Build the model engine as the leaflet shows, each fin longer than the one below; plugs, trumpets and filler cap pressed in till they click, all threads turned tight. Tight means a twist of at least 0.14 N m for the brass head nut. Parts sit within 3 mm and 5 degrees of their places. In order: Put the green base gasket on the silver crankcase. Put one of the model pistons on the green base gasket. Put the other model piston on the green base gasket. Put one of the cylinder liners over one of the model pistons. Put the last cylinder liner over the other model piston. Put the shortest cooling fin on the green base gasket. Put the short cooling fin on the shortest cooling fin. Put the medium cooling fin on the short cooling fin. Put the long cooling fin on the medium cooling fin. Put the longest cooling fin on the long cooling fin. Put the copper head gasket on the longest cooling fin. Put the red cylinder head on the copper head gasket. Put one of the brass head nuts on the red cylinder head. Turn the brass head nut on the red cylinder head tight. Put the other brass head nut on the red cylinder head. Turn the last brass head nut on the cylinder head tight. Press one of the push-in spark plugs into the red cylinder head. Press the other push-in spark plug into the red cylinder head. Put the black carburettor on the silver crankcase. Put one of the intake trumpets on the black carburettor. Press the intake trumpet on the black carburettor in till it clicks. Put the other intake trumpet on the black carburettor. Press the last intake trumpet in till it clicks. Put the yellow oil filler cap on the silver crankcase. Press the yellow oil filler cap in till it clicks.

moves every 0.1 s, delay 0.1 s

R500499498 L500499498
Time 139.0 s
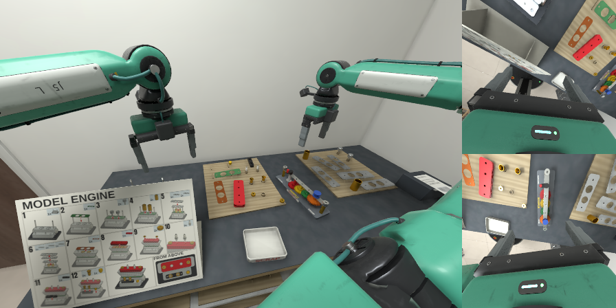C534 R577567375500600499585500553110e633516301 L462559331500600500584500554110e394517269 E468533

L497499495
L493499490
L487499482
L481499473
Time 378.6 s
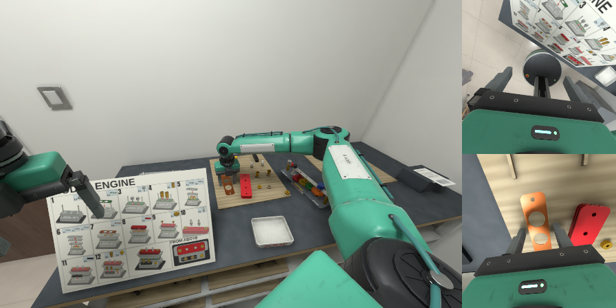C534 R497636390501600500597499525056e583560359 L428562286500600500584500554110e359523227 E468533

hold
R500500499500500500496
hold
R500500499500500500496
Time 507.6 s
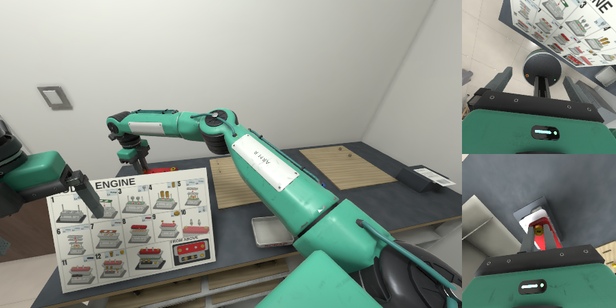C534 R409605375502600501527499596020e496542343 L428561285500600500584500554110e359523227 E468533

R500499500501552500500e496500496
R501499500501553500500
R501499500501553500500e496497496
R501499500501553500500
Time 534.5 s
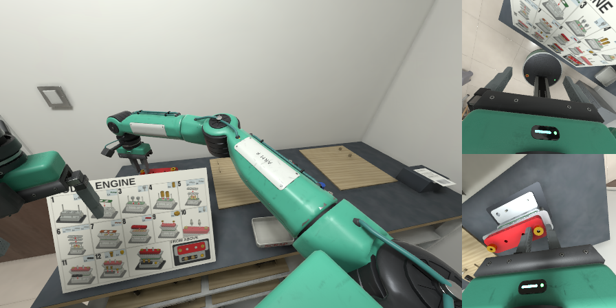C534 R409605375501600501400501502030e497546345 L429561285500600500584500554110e360523227 E468533

R501499500500471501500
R501499500500487501500
hold
R502499499
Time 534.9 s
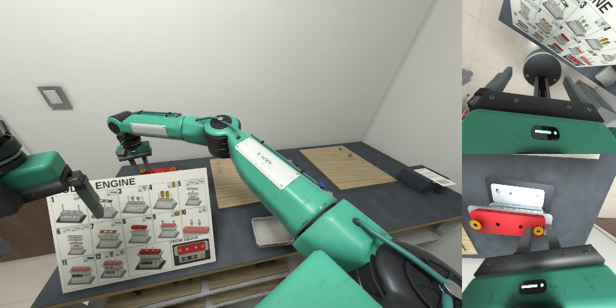C534 R409605375500600501409501459030e498547345 L429561285500600500584500554110e360523227 E468533

R502499499500500500470
hold
hold
hold
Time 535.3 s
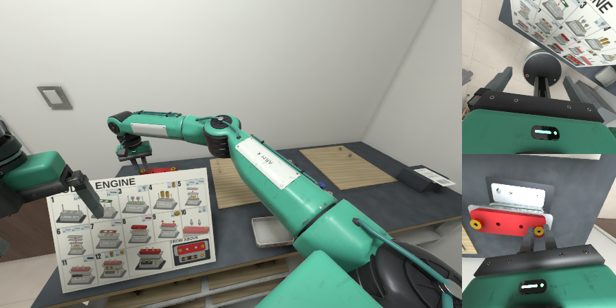C534 R409605375500600501409501459020e498547345 L429561285500600500584500554110e360523227 E468533

R501499499500509500500
R501499499500523500500
R501499499500536500500e497497496
R501499499500546500500
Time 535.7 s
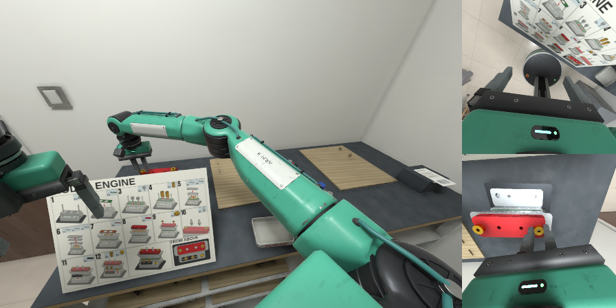C534 R409605375501600501403501474020e498547345 L429561285500600500584500554110e360523227 E468533

R501499499500550500500
R501499499501551500500
R501499499501552500500e497497496
R501499499500551501500
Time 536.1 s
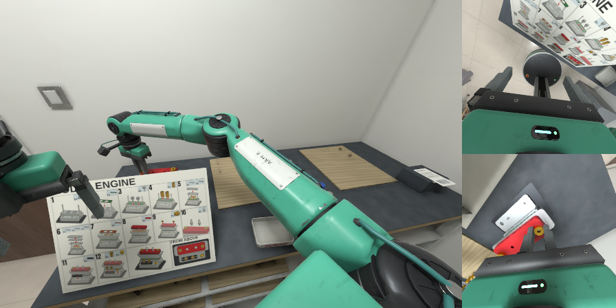C534 R409605375501600501411500545020e497545345 L429562285500600500584500554110e360523227 E468533

R501498499500551501500
R502499500500552500500e495500497
R502499500500552500500
R501499499500552500500
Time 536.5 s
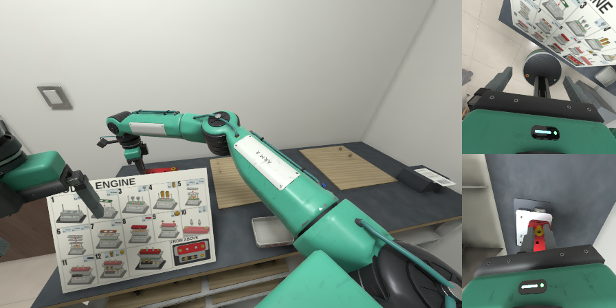C534 R409605375501600501468499595020e497544344 L429562285500600500584500554110e360523227 E468533

R502499499500551500500e495499496
R502499499500551500500
R501499499501552500500
R501499499501552500500e496499496
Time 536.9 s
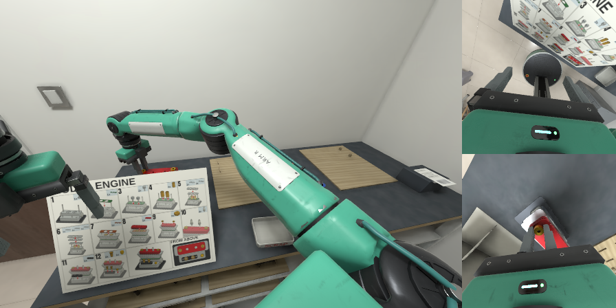C534 R409605375502600501544498590020e496542343 L429561285500600500584500554110e360523227 E468533

R501499499500552501500
R501498499500551501500e496498497
R502499499500552500500
R501499499500552500500
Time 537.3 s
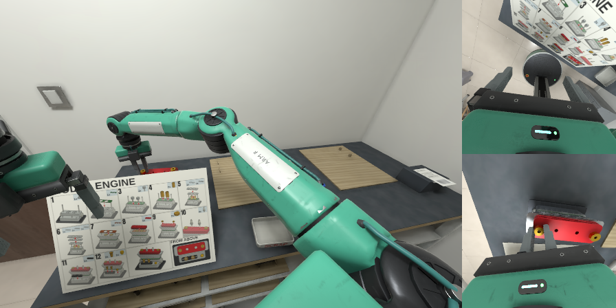C534 R409605375502600501594498533020e496541343 L429562285500600500584500554110e360523227 E468533

R501499499500552500500e496500496
R501499499500552500500
R501499499501551500500e496498496
R501499499501551500500
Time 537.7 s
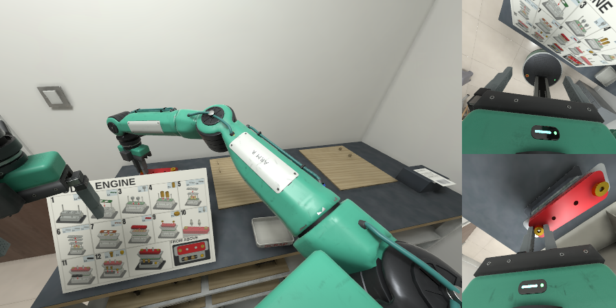C534 R409605375502600500590498456020e495539342 L429562285500600500584500554110e360523227 E468533

R501498499500552500500e496497495
R502498500500552501500
R502499499501548500500
R502499499500542500500
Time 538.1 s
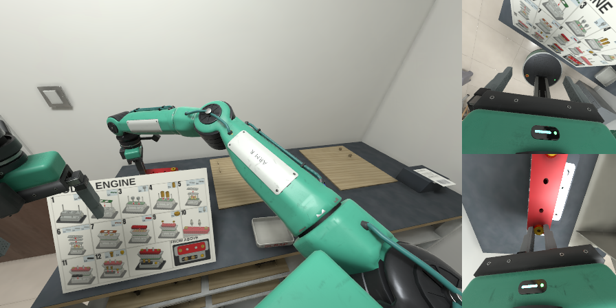C534 R409605375501600500534500406020e495537341 L429562285500600500584500554110e360523227 E468533

R502499499500530500500e495500496
R502499499500514500500
hold
hold
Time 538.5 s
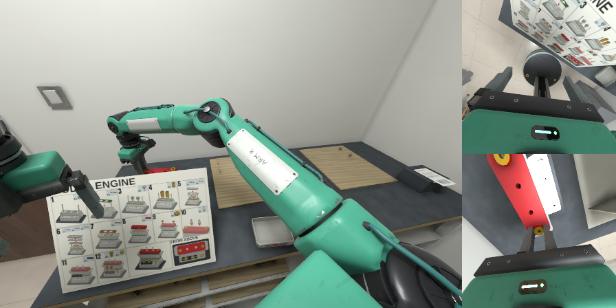C534 R409605375501600501490501400020e495535340 L429561285500600500584500554110e360523227 E468533

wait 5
R502498499500500500510
hold
hold
hold
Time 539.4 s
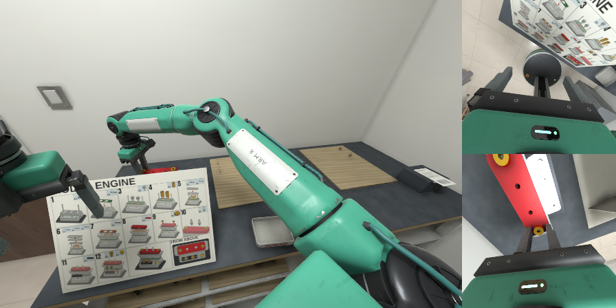C534 R409605375501600501490501401030e495535340 L429561285500600500584500554110e360523227 E468533

hold
R501493499
R502486500500500500497
R510481506
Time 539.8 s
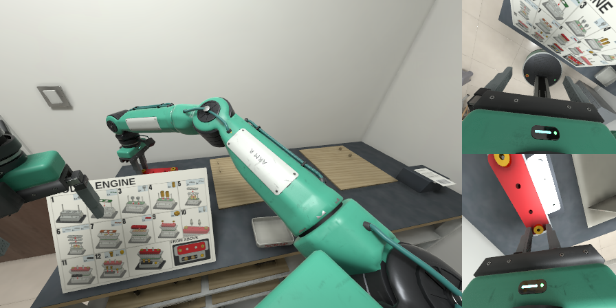C534 R409603375501600501490501401029e495535340 L429561285500600500584500554110e360523227 E468533

R520480514500501501500
R532486526500502501500
R542495535500503500500e527497516
R547499538499503500500e529498517
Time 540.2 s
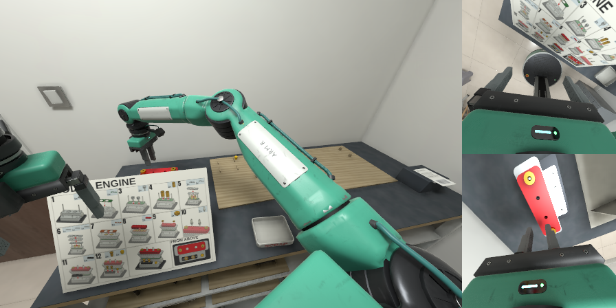C534 R419597384501600501488501401027e502531344 L429561285500600500584499554110e360523227 E468533

R549499537499503500500e532500517
R551500536500504500500e534501516
R553500534500504500500e535501514
R554498531500503500500e536500512
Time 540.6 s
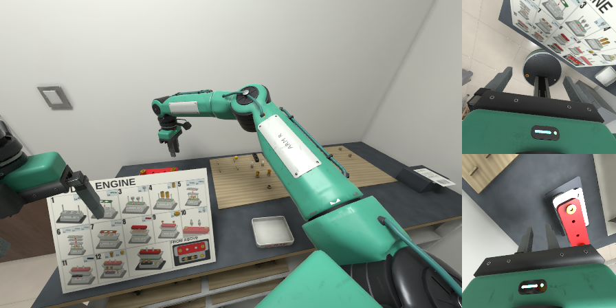C534 R440597401500600500482500402027e517529351 L429562285500600500584500554110e360523227 E468533

R555498528500503500500e537501511
R556499526500504500500e538501509
R557500524500504500500e539505509
R558499522500503500500e542509508
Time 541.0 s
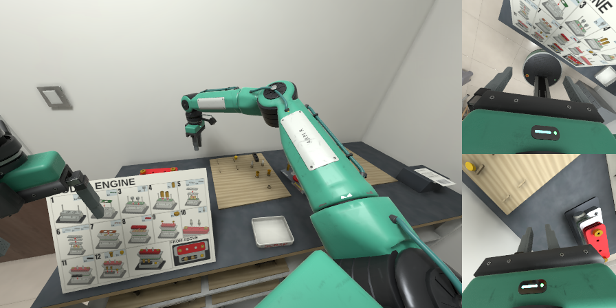C534 R464597414500600500477500403027e536528356 L429561285500600500584500554110e359523226 E468533

R559499520500503500500e541507506
R559499518500504500500e539504502
R559499515500504500500e540507501
R561502512500504499500e543513500
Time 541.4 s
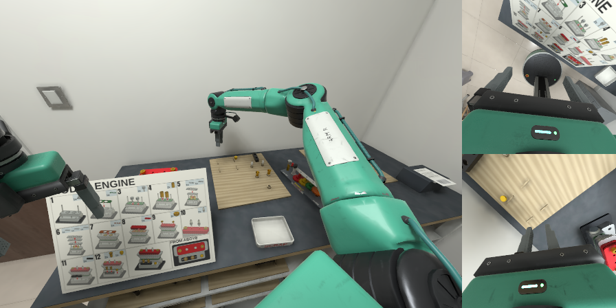C534 R490597423500600500472500404027e555529358 L429561285500600500584500554110e359523226 E468533

R561504511500503500500e542512498
R560508508500503500500e539509495
R560510504500504500500
R559513501500503500500e541519493
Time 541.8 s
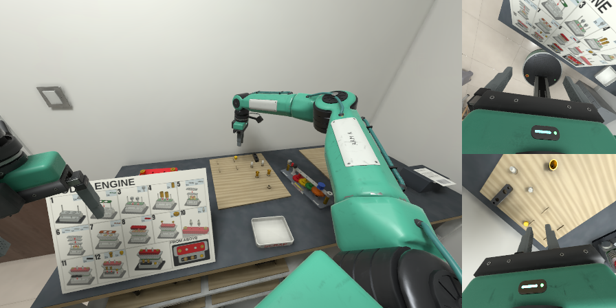C534 R517600427499600500467500406027e576533356 L428562285500600500584500554110e359523226 E468533

R558515500500503499500
R553518499500503499500
R544520499500503500500
R529523499
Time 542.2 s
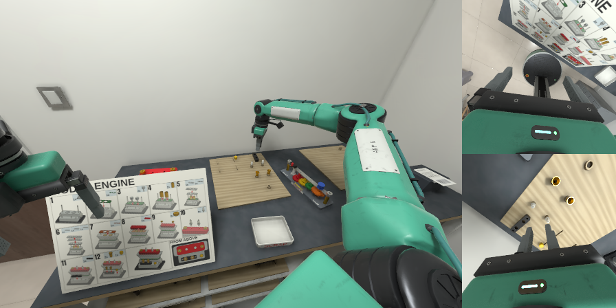C534 R541608428499600500462499407027e594540352 L428561285500600500584500554110e359523226 E468533

R513525499
R504520499
R501513498
R500505498e496499502
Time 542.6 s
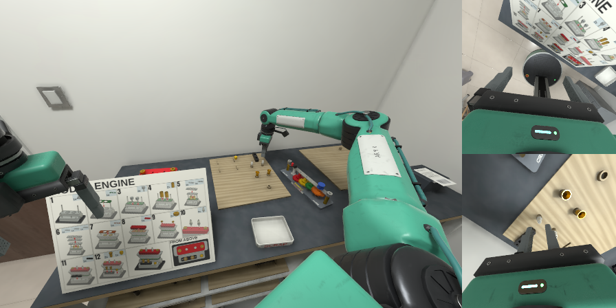C534 R548618428499600499461499408027e598546351 L428562285500600500584500554110e359523226 E468533

hold
R499498499
hold
hold
hold
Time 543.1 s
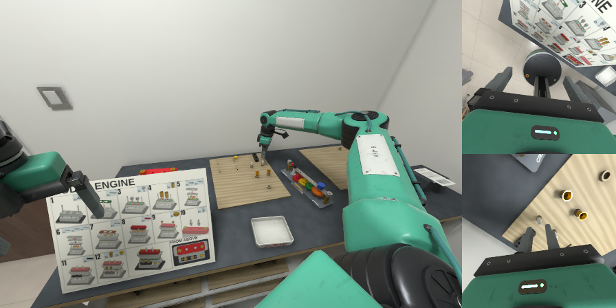C534 R548619428500600499461499408027e598545351 L428562285500600500584500554110e359524226 E468533

R499498498
R497498498
hold
hold
hold
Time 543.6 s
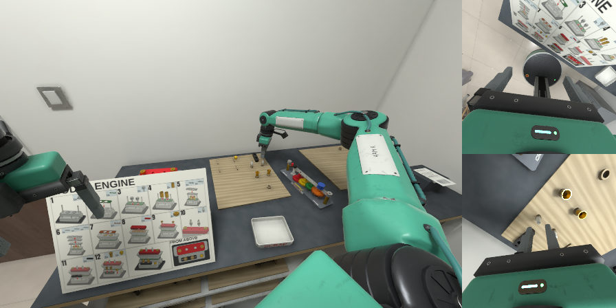C534 R547619428500600499461499408027e598545351 L428562285500600500584500554110e359524227 E468533

hold
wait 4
R501503498501500499500
R502509498e499508502
R502512498501500499500e499512503
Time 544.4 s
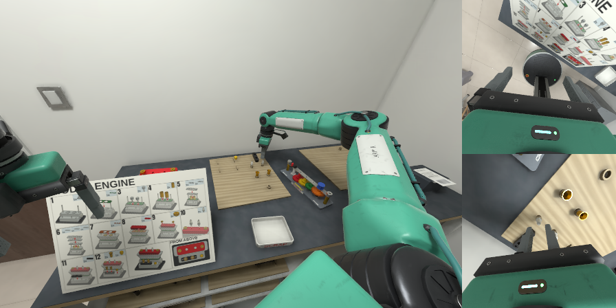C534 R547621428500600500461500408027e598546351 L428562285500600500584500554110e359523227 E468533

R501511499501500499500e498508502
R500510498e497507503
R499510498e496505503
R499509499e495503503
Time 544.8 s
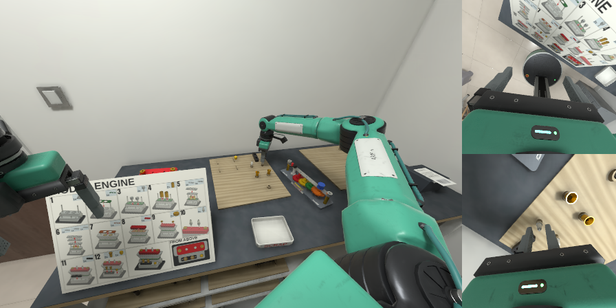C534 R548626428501600501462501408027e599549351 L428561285500600500584500554110e359523226 E468533

R499507499e496503502
Re497503502
R500500499
hold
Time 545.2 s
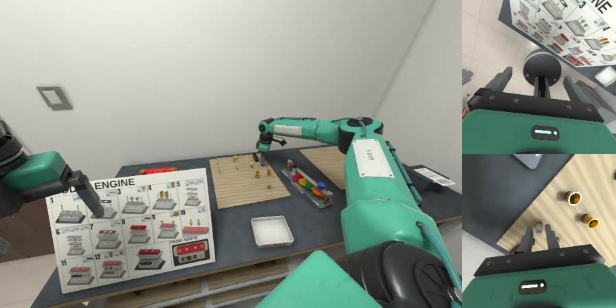C534 R547629428501600501462501408027e598551352 L428562285500600500584500554110e359524226 E468533

R500499498500500500473
hold
R500498499
hold
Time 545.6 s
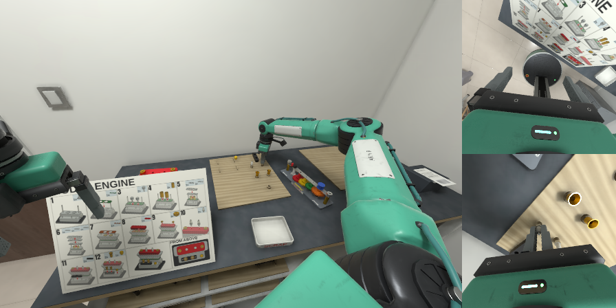C534 R547630428501600501462501408010e598551352 L428562285500600500584500554110e359524227 E468533

hold
hold
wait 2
R500493499
R500487499
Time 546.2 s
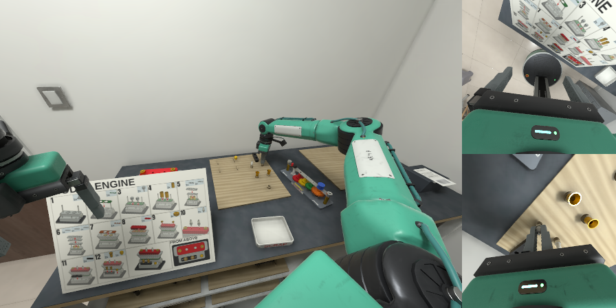C534 R547629428501600500462501408010e598551352 L428562285500600500584500554110e359524227 E468533

R500483499
R500480498
R499474498
R497467498
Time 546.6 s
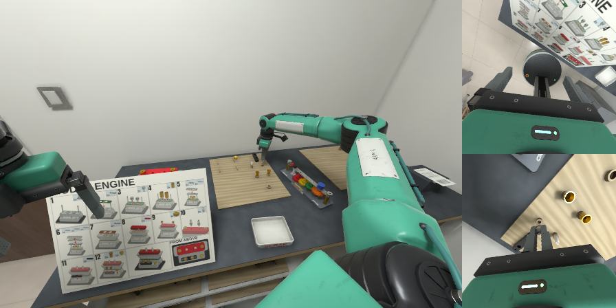C534 R548622428501600501461501408010e599549351 L428562285500600500584500554110e359524226 E468533

R487460493500499500500e495485500
R475457487500497500500e491481501
R461460482500495499500
R451468479500494499500
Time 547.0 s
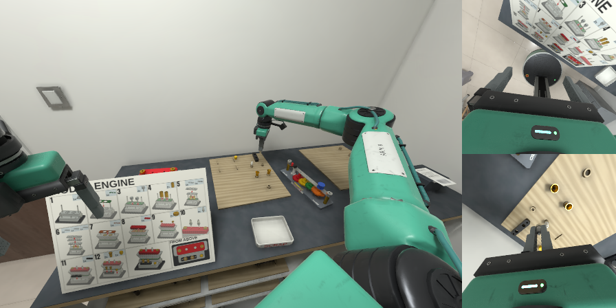C534 R540604424501600501464501407010e598542350 L428561285500600500584500554110e359523226 E468533

R446476477499494500500
R445480476499494501500e473486508
R445484475500494501500e470486508
R444487474500494500500e467489508
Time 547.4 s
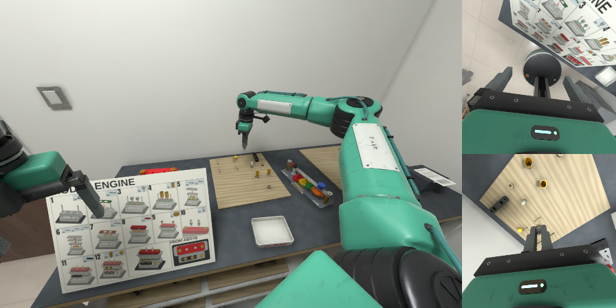C534 R516595415501600501473501404010e589536353 L428562285500600500584500554110e359524226 E468533

R442491474500493500500e463492509
R442494475500491501500e462493508
R443497475500491501500e459494507
R443497474499491500500e456496506
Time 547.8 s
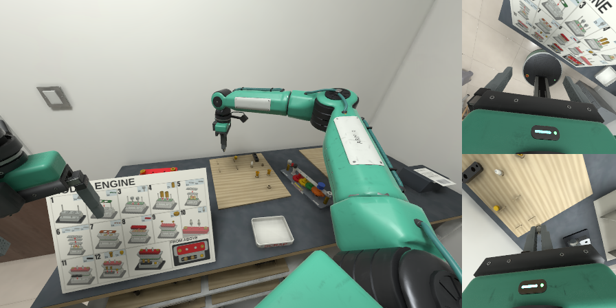C534 R491592404501600501485501401010e574532356 L428561285500600500584500554110e359523227 E468533

R442497474500492500500e453498505
R442499475500492501500e452497502
R443499475500493501500
R443498475500493501500
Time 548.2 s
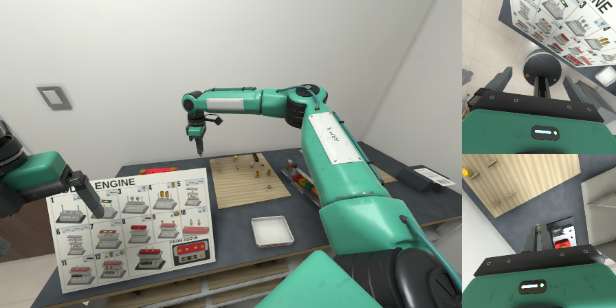C534 R465592393501600500497500400010e555529358 L428562285500600500584500554110e359523227 E468533

R446499476500493501500
R450500478500493501500e452502493
R457499481500493501500
R465500484500494500500
